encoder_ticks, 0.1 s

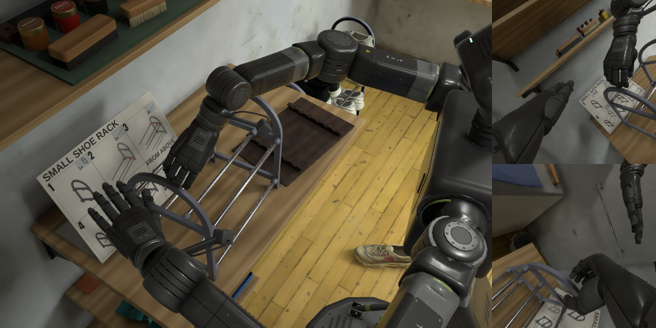R joints 99 -3 -84 60 92 -61 -32, 544 167 368, 38 -8 -92, 2 100 -8, 32, tips 15 23 125, 21 70 125, 4 70 126, -13 71 122, -27 73 110. L joints 97 79 -80 92 116 -45 -25, 529 387 434, 40 -25 -88, -75 47 -47, 30, tips 55 -104 74, 27 -144 96, 4 -153 102, -18 -145 98, -40 -121 88. Torso joints 377. Base. Camera 153 788 1170, 26 -63 -73, -93 -38 0
3180,2011,1091,2728,3097,1354,1680,32,15,23,125,21,70,125,4,70,126,-13,71,122,-27,73,110,3154,2944,1137,3093,3364,1530,1761,30,55,-104,74,27,-144,96,4,-153,102,-18,-145,98,-40,-121,88,377,0,0,2048

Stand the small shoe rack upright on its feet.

3189,2098,1087,2868,3094,1351,1742,32,15,23,124,21,71,126,4,70,126,-13,71,122,-27,73,110,3151,2944,1137,3093,3365,1533,1759,30,55,-104,74,27,-144,96,4,-153,102,-18,-144,98,-40,-123,85,379,0,0,2048
